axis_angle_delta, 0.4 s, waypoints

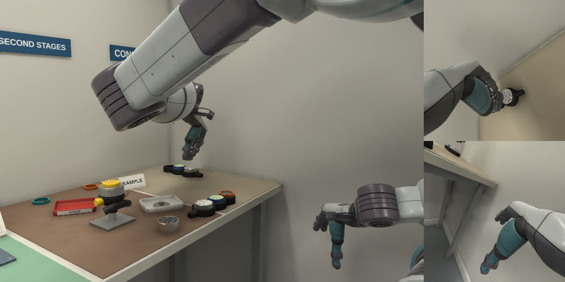R 302 -247 749, 28 -12 -95, 77 -57 30, 119, tips 21 -14 152, 30 130 154, 6 130 155. L 816 -128 945, 29 17 -94, -48 88 1, 29, tips 21 -33 153, 30 -83 155, 5 -82 154. Base. Camera -196 574 1184, 77 -62 -16, -62 -78 1

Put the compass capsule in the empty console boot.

right position: 0.0 0.0 0.0; rotation: 0.77 0.32 -0.55 0.2; thumb: 0.0 0.0 0.0; index: 0.0 0.0 0.0
left position: 8.7 1.3 -0.8; rotation: -0.02 -0.06 -1.00 10.1; gripper: 1.4; thumb: 0.1 -1.4 -0.4; index: 0.0 1.0 -0.2; middle: 0.0 0.3 -0.1
base: 0.0 0.0 0.0
